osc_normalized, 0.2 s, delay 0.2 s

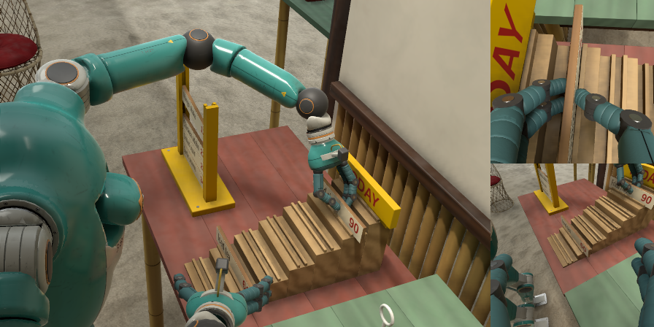R 334 -212 278, 18 87 -46, 98 -21 0, 126, tips 0 -75 146, 12 74 147, -12 74 147. L 632 100 172, 26 -50 -83, -94 -32 -10, 3, tips 0 9 143, 12 -11 145, -12 -11 145. Base. Camera 250 -885 1022, 13 80 -59, 99 -13 5

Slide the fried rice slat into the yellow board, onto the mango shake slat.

[0.000, 0.000, 0.000, 0.000, 0.000, 0.000, -1.00, 0.000, 0.000, 0.000, 0.000, 0.000, 0.000, 0.000, 0.000, 0.000, 0.000, 0.000, 0.000, 0.000, 0.000, 0.000, 1.00, 0.000, 0.001, 0.008, 0.000, 0.000, 0.000, 0.000, 0.000, 0.000, 0.000, 0.000, 0.000]
